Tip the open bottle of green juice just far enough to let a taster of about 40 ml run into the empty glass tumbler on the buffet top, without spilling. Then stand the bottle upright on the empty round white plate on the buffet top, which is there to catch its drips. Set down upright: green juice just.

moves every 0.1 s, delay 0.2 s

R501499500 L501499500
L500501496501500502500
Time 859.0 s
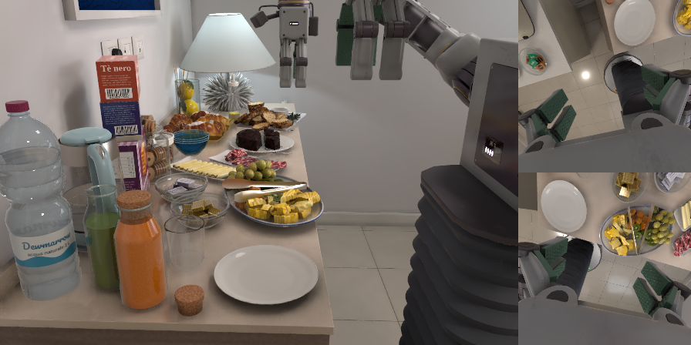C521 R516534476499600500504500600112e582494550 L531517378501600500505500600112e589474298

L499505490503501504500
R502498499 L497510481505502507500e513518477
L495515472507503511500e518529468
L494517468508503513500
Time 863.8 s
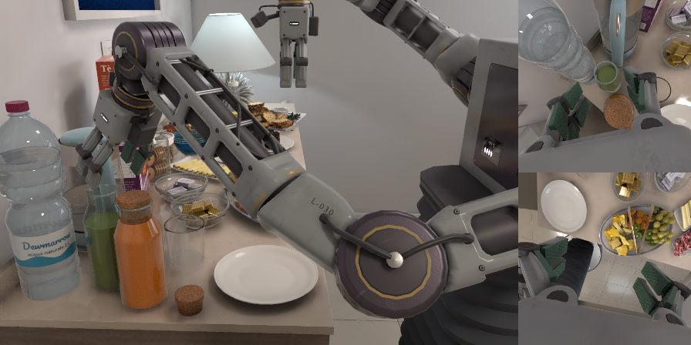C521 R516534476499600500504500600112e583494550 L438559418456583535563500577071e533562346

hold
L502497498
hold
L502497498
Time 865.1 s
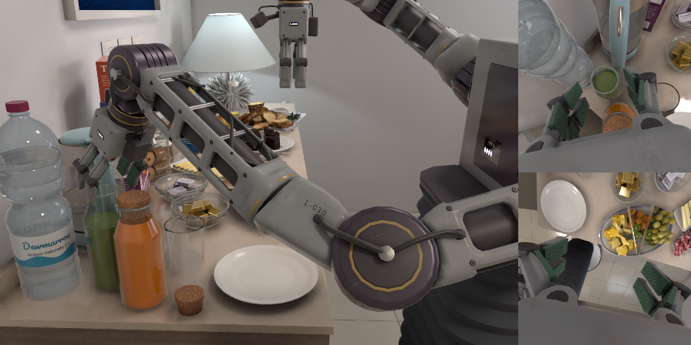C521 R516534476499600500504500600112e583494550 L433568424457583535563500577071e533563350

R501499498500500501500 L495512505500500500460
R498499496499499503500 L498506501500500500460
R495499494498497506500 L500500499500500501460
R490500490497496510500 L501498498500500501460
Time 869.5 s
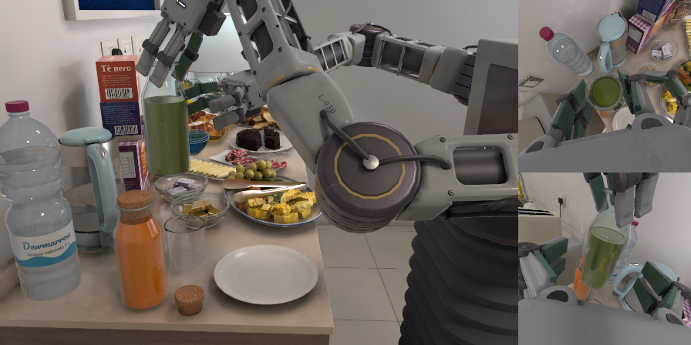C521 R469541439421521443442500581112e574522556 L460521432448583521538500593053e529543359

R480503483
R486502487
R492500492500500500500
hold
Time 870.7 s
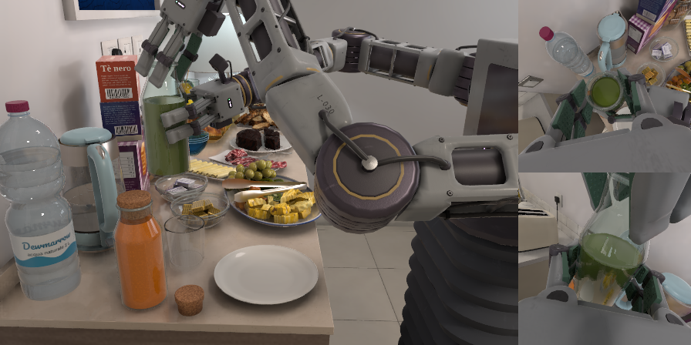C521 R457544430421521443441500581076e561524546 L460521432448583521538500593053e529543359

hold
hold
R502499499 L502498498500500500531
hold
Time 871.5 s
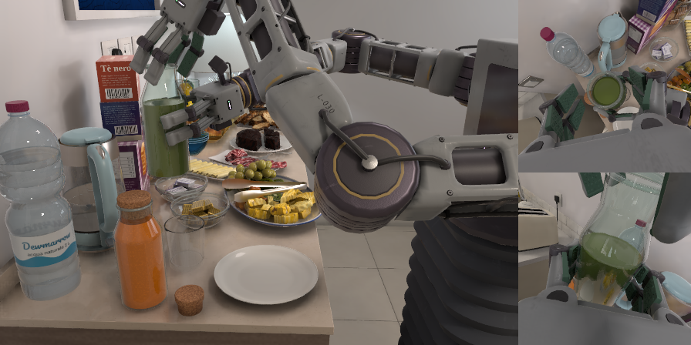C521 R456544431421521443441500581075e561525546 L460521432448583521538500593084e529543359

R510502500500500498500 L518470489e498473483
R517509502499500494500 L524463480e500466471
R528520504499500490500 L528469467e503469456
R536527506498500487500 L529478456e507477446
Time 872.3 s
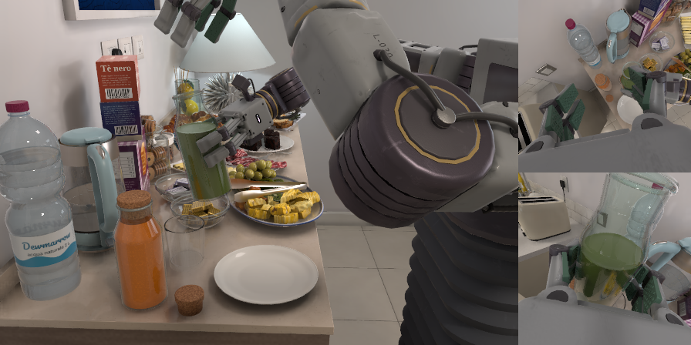C521 R473559434427537442443516581075e567524552 L476505412447582521538500593084e531527335

R523533503497500481500 L519495463e521485456
R516531501497500480500 L514496475e517486470
R510530500498500480500 L508498487e509494485
R507528499498500481500 Le503498495
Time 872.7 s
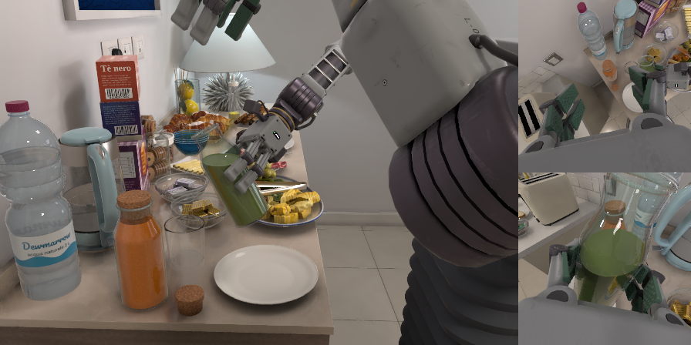C521 R484574436440553440450534580075e571523555 L485504395448583521538500593084e539524315

R505527500498500481500e487501490
R504525501498500482500e489513494 L501499500500500500500
R505520500498500483500
R505514499498501485500
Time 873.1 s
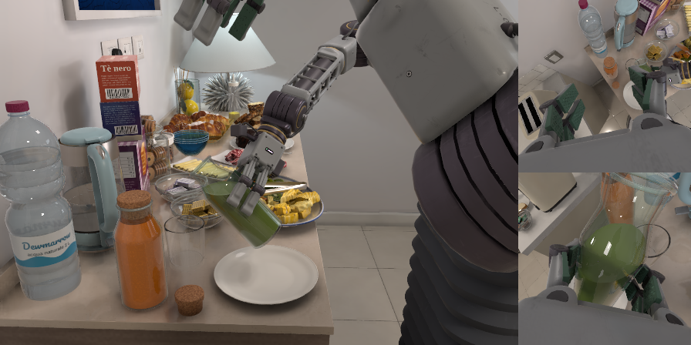C521 R486587436457566438462548579075e568520551 L486504394448583521538500593084e541522311

R503507499498501488500
R502503500498500491500
R502499500
hold
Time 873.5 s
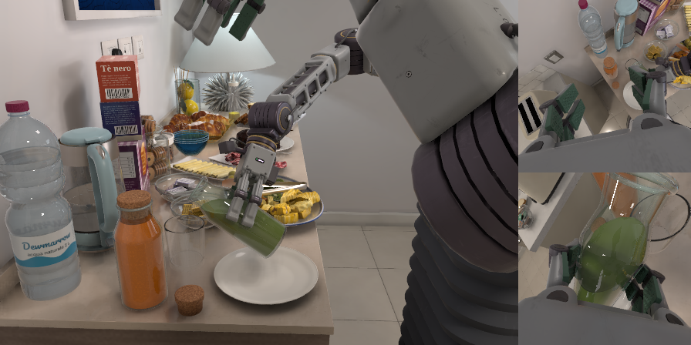C521 R487594436469571437472556578075e564525549 L486503394448583521538500593084e542522310

hold
hold
hold
hold
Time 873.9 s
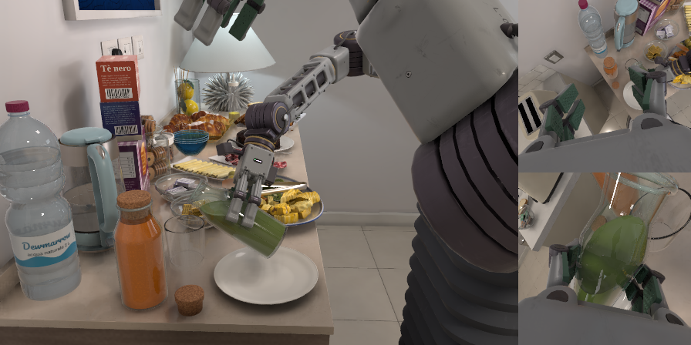C521 R487594436472572436474558577075e564526549 L486503394448583521538500593084e542522310

hold
hold
hold
hold
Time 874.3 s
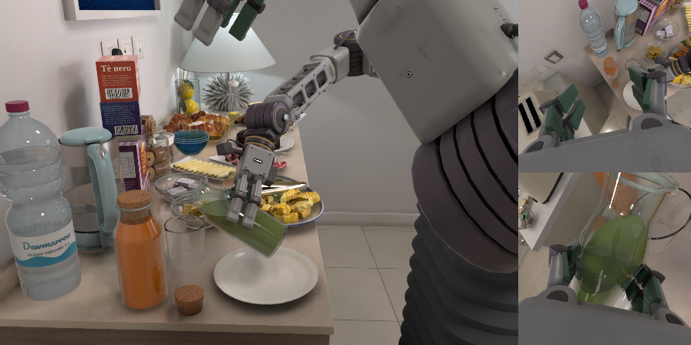C521 R487594436472572436474558577075e564526549 L486503394448583521538500593084e542522310

hold
hold
hold
R502497501500500497500
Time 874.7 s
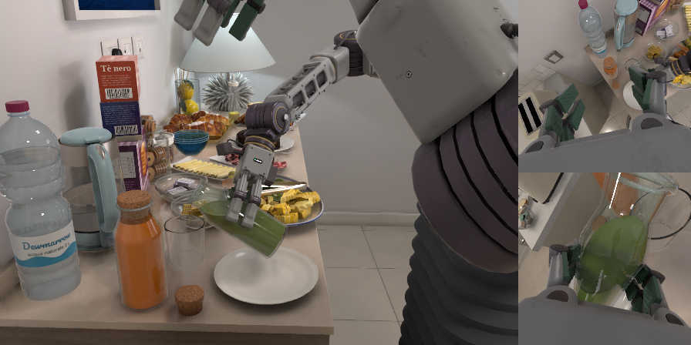C521 R487594436472572436474558577075e564526549 L486503394448583521538500593084e542522310

R502498501500500494500
R503499501499500492500
R503501500499500492500
R504499500499500492500
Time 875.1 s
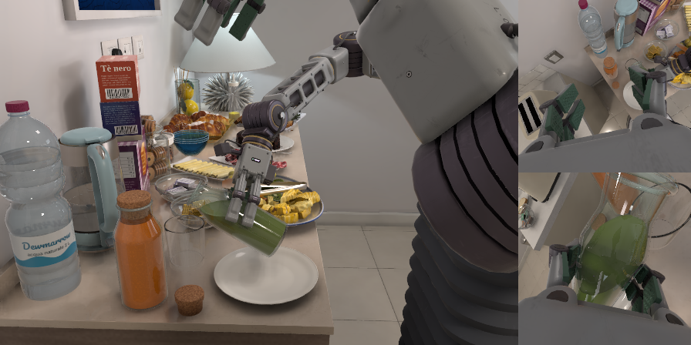C521 R487594436476573436477560577075e564527549 L486503394448583521538500593084e542522310

R504497499499500492500
R503495499499500493500
R502494499499500495500
R502493500499500496500
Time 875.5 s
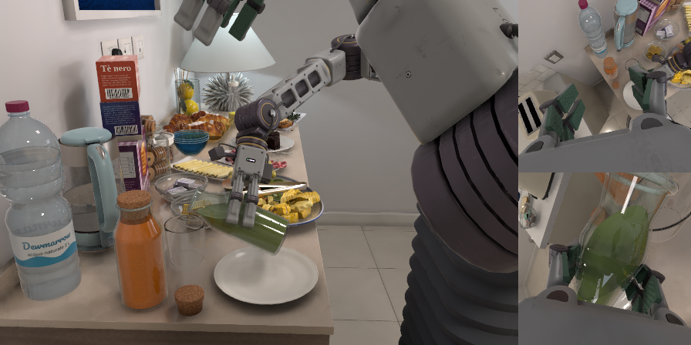C521 R488595436484574435484563576075e562529548 L486503394448583521538500593084e542522310

R502494501499500496500
R502494501500500496500
R502493500500500497500
hold
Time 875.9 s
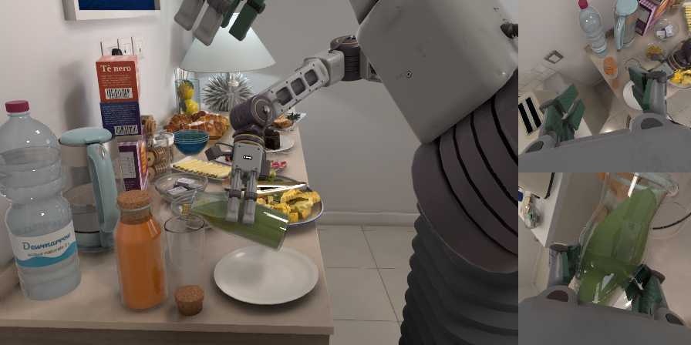C521 R488594436488574434487565575075e561529547 L486503394448583521538500593084e542522310

R501496500500500499500
hold
hold
hold
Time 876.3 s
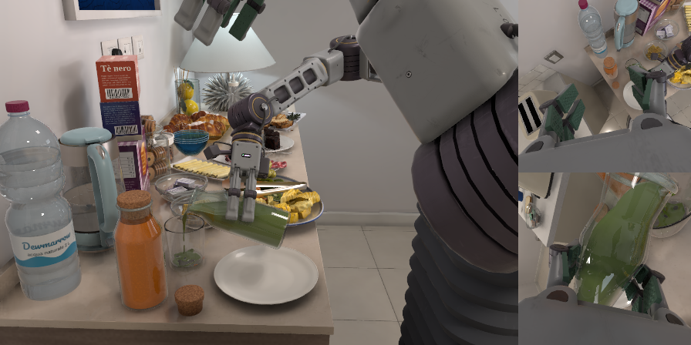C521 R488593436491575434489565575075e561529547 L486503393448583521538500593084e542522310

hold
R502496500
R502495501
hold
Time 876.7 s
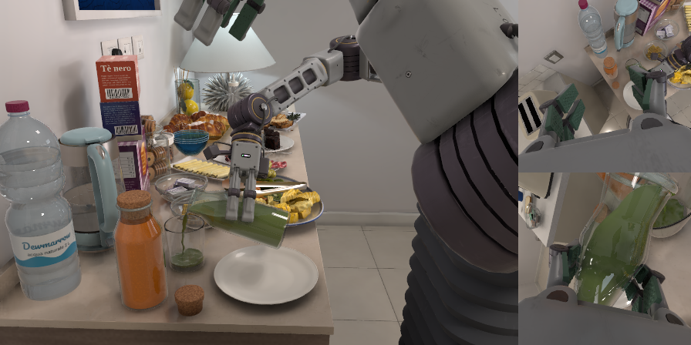C521 R488593436491575434489565575075e561529547 L486503394448583521538500593084e542522310

hold
hold
hold
hold
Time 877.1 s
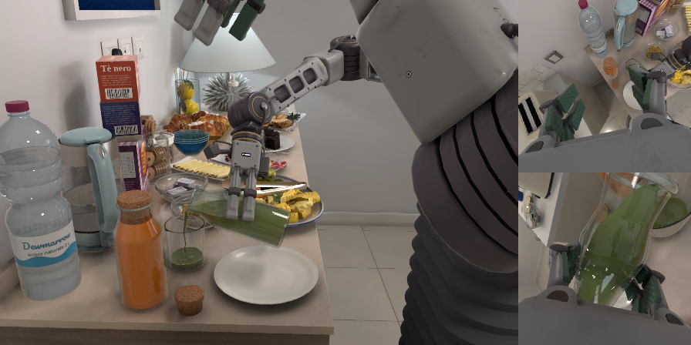C521 R488593436491575434489565575075e561529547 L486503394448583521538500593084e542522310

hold
hold
hold
hold
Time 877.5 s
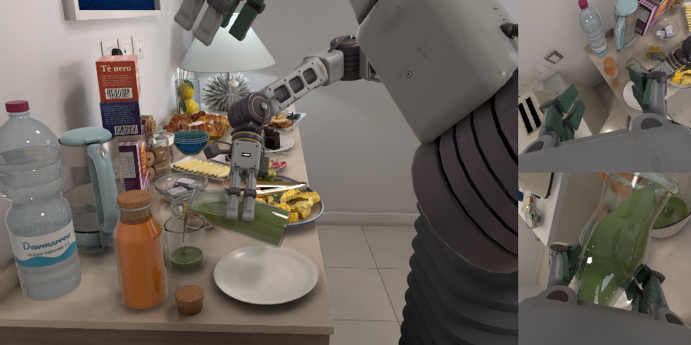C521 R488593436491575434489565575075e561529547 L486503394448583521538500593084e542522310

hold
hold
R501497500500500499500
hold
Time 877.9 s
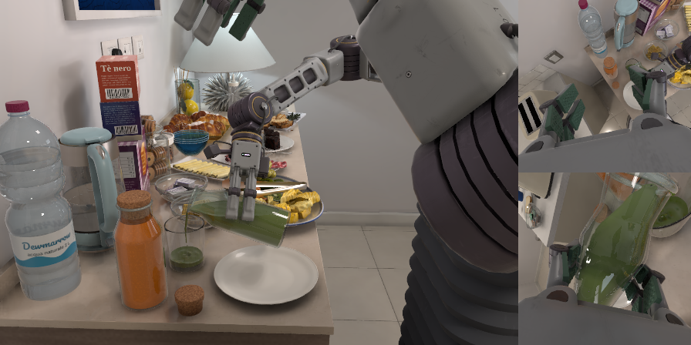C521 R488593436491575434489565575075e561529547 L486503394448583521538500593084e542522310

hold
hold
hold
R502496499499500499500
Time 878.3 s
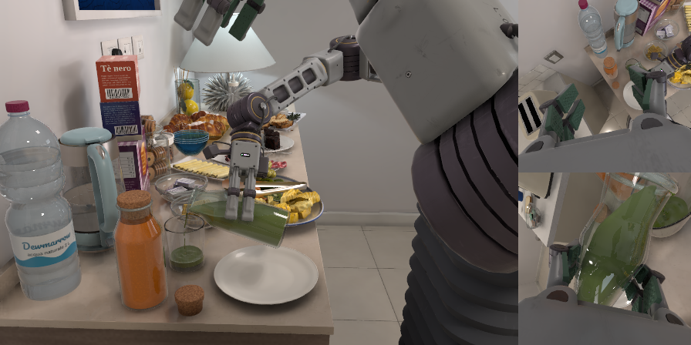C521 R488593436491575434489565575075e561529547 L486503394448583521538500593084e542522310

hold
hold
R502497500
hold
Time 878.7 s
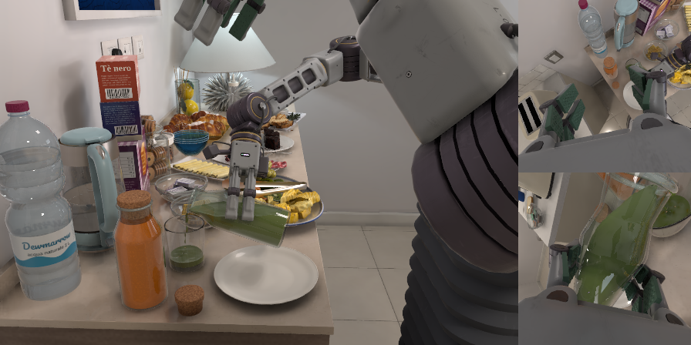C521 R488593436492574434490566575075e561529547 L486503394448583521538500593084e542522310

hold
R501499501501501502500
R501501501501501505500
R500503501501500508500e502497502
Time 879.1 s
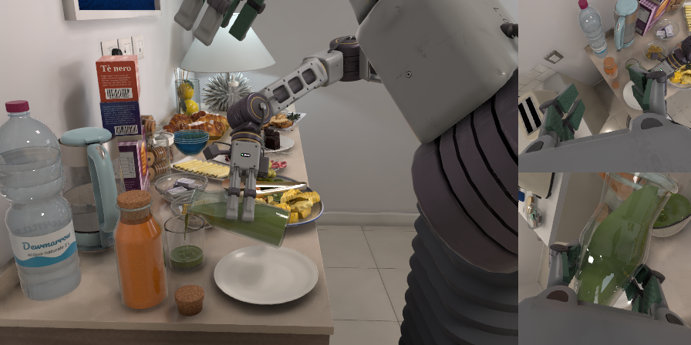C521 R488593436491574434490565575075e561529547 L486503394448583521538500593084e542522310

R500503501501499510500
R500499501501500510500
R499494501502500510500
R499490500502500512500
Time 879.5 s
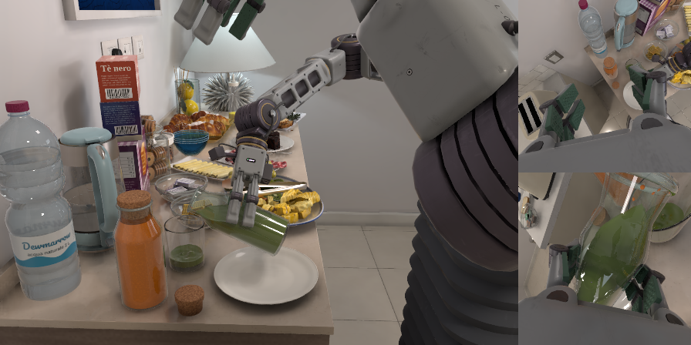C521 R488596436482574435481562576075e562528548 L486503394448583521538500593084e542521310

R500489500502500514500
R500489501502500515500
R500488500502500516500e505488502
R502489499502499516500e503486499
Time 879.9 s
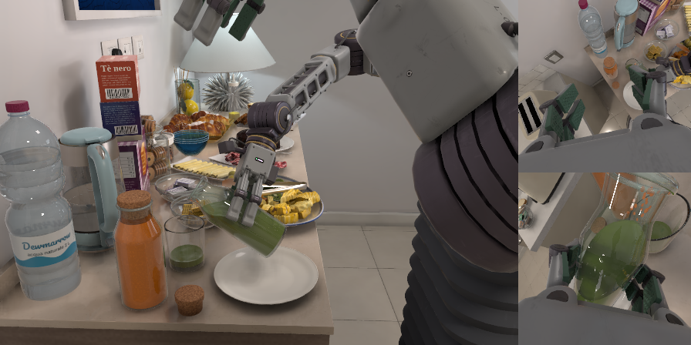C521 R487593436468571437470556578075e564526550 L486503393448583521538500593084e542522310

R504491497502499514500e503494501
R506492495501498514500e504510505
R509493493500496515500e506522508
R511493493500495515500e507527508
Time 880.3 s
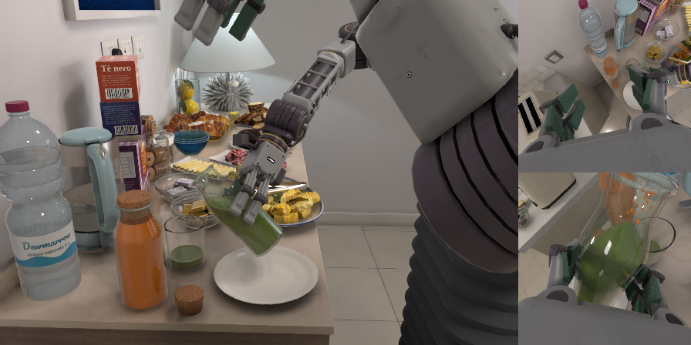C521 R487590436453563438458545579075e567521551 L486503393448583521538500593084e542522311

R512493492500495516500
R513493490500494517500
R514494490500494517500
R513494490500494516500
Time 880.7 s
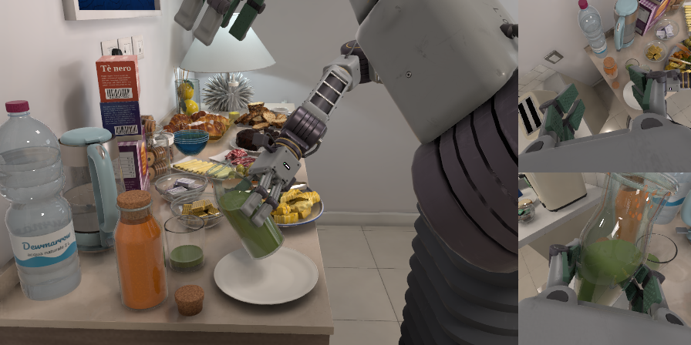C521 R491588432444551435443534575075e570532555 L486503394448583521538500593084e542522311

R511494492499495513500
R510494492499495511500
R509495493500496510500e507524501
R508496494500497509500e509531500
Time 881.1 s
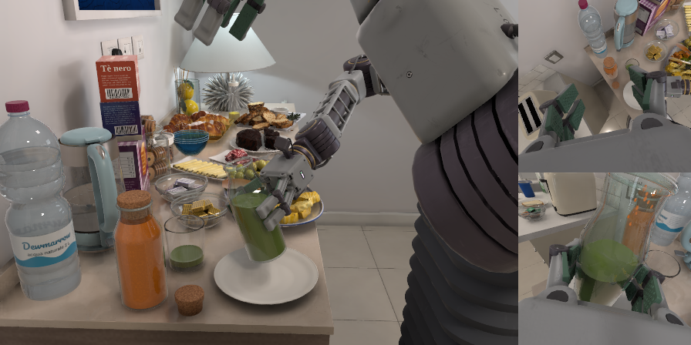C521 R495587429440540431433522571075e574543557 L486503394448583521538500593084e541522311

R507497496500498508500e511532500
R506496496500498507500e511529500
R506495496500497507500e510527497
R506497496500497507500e511528496
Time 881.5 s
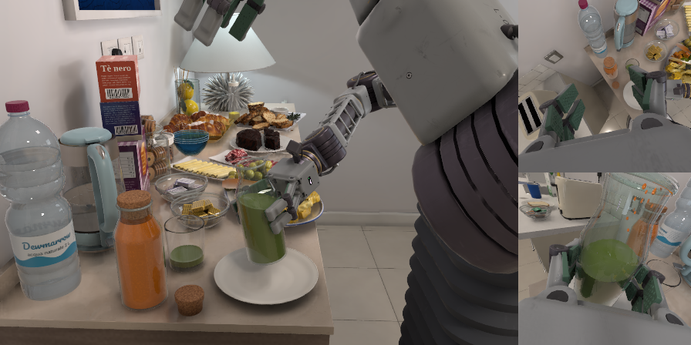C521 R498586427438531428427512567075e578554558 L486504394448583521538500593084e541522311

R506502496500498506500e512530495
R506506496499499506500e513530494
R505509496499498506500e513529493
R505509497500498505500e513527493
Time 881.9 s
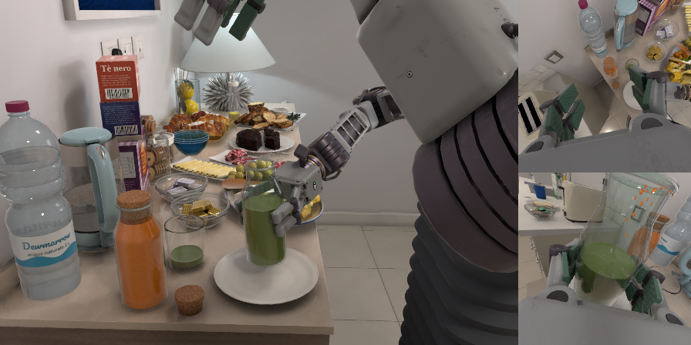C521 R499587425438525426424505565075e583566557 L486503394448583521538500593084e541522311

R504511499500499503500e510521493
R503511499500500502500e507516494
R502507499
R502501499
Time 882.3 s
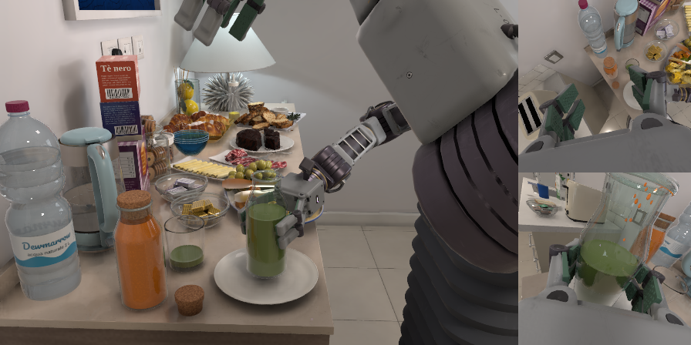C521 R500591424438521424422501563075e589577554 L486504394448583521538500593084e541522311

hold
hold
hold
hold
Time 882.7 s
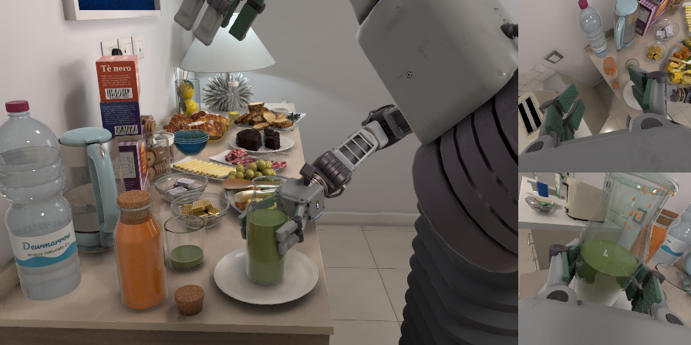C521 R500594424438521424423500563075e591579553 L486503394448583521538500593084e541522311

R501500500
R501502500
R502504500
R502503500
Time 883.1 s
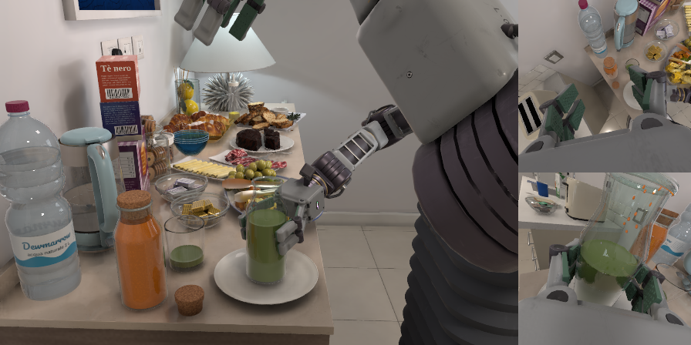C521 R500594424438521424423500563075e591579553 L486503394448583521538500593084e541522311

R502503500
R502503500
R502504500
R501499500
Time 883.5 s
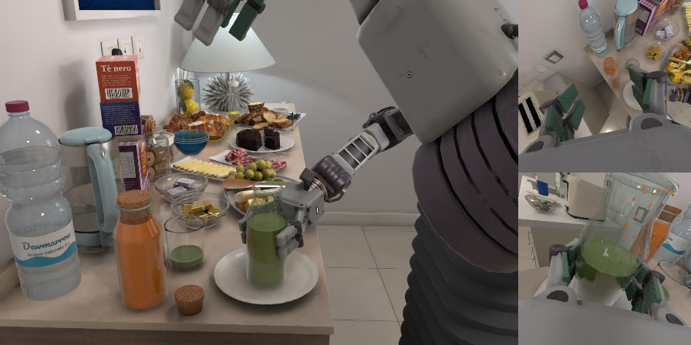C521 R500596424438521424423500563075e591581553 L486503394448583521538500593084e541522311

hold
hold
hold
hold
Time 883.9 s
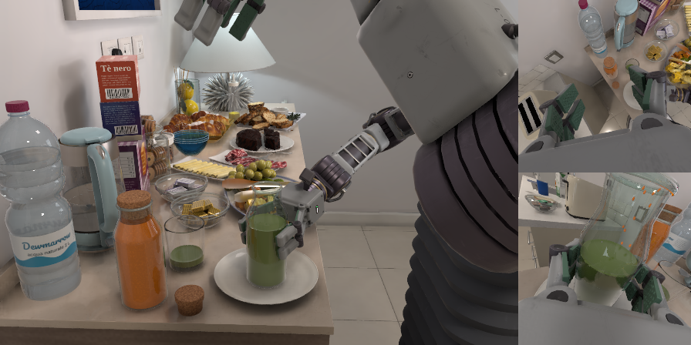C521 R500596424438521424423500563075e591581552 L486503393448583521538500593084e541522311

hold
R502498500500500500532
hold
R501499500
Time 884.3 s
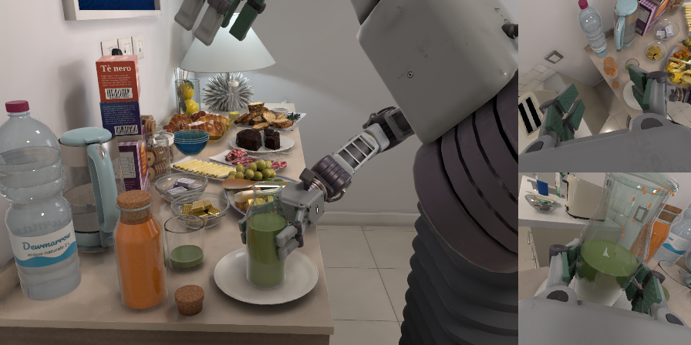C521 R500596424438521424423500563076e591581552 L486503394448583521538500593084e541522311

hold
hold
hold
hold
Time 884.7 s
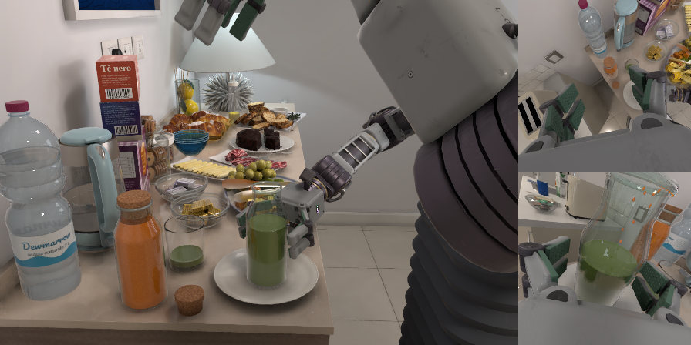C521 R501596424438521424423500563108e591581552 L486503394448583521538500593084e541522311

R505497504
R511496511e513498506
R518494521e526494513
R526492530e534483520
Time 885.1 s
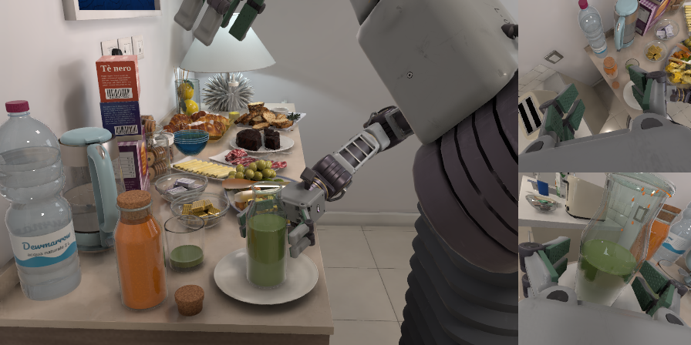C521 R501596426438521424423500563108e592580553 L486503393448583521538500593084e541522311

R523487538e533468525
R514484543
R503484538
R496486527
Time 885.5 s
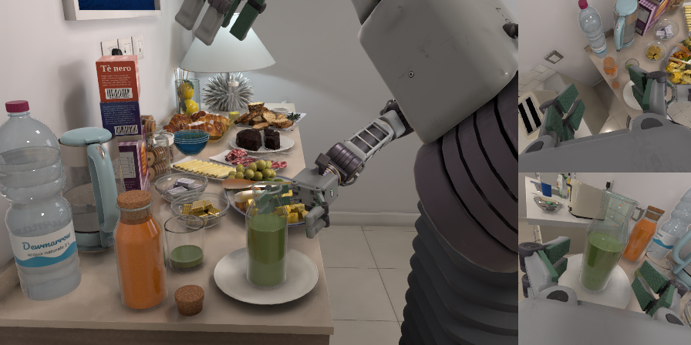C521 R510592439438521424423500563108e605573561 L486503394448583521538500593084e541522311

R493490518
R494491516
R495491516
R496491514
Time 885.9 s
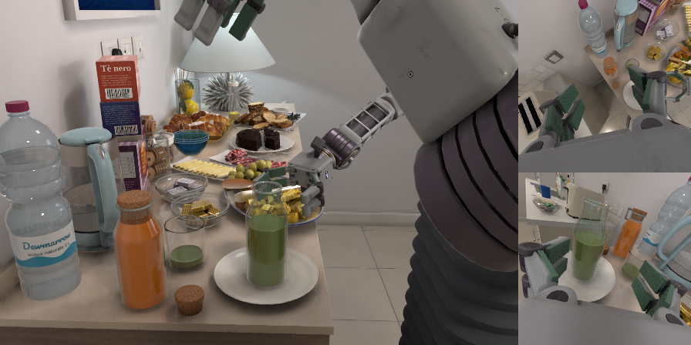C521 R508588450438521424423500563108e610557568 L486503394448583521538500593084e541522311

R497493510
R498495508
R499495507
R500496505
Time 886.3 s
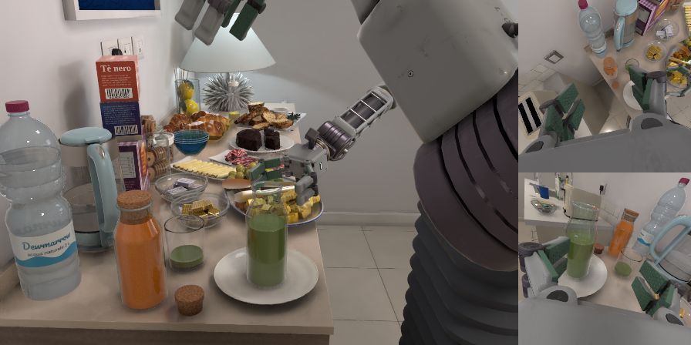C521 R506585456438521424422500563108e610549570 L486503394448583521538500593084e541522311

hold
hold
hold
hold
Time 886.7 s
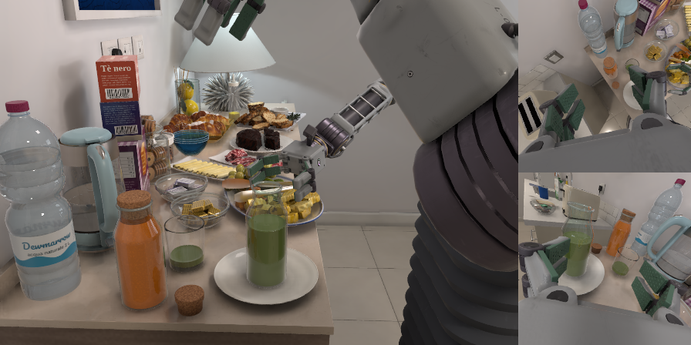C521 R505584458438521424422500563108e610545570 L486503394448583521538500593084e541522311

hold
R501500498
R501501497
hold
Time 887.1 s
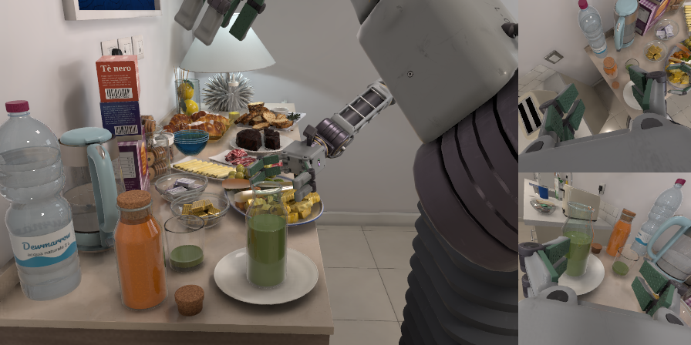C521 R505584458438521424422500563108e610545570 L486503394448583521538500593084e541522311

hold
hold
hold
hold
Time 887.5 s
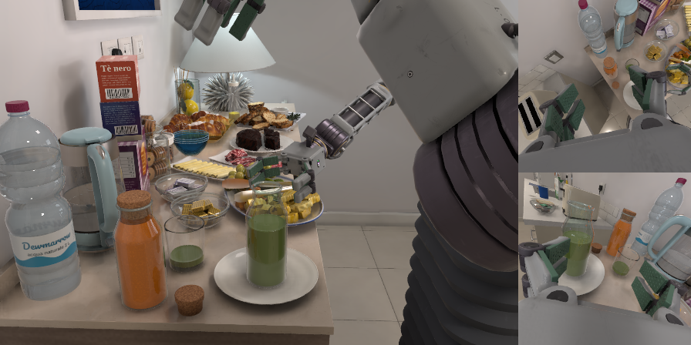C521 R505585458438521424422500563108e610546570 L486503394448583521538500593084e541522311

hold
hold
hold
hold
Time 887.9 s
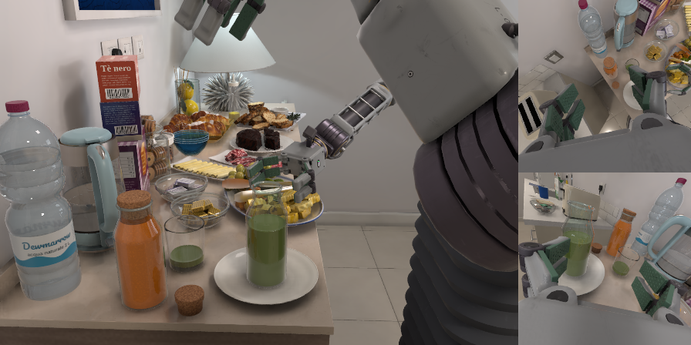C521 R505585458438521424422500563108e610546570 L486503394448583521538500593084e541522311

hold
hold
hold
hold
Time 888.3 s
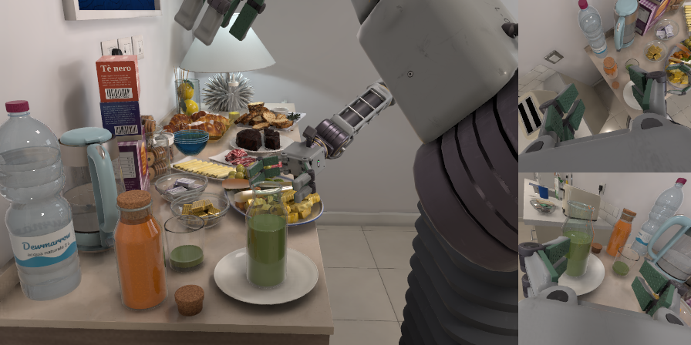C521 R505584458438521424422500563108e610546570 L486503394448583521538500593084e541522311

hold
hold
hold
hold
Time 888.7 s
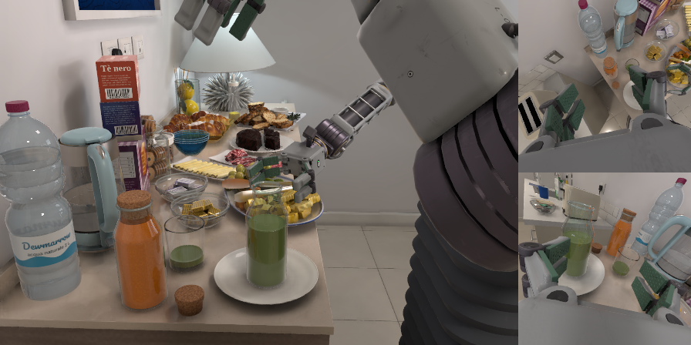C521 R505584458438521424422500563108e610546570 L486503394448583521538500593084e541522311

done
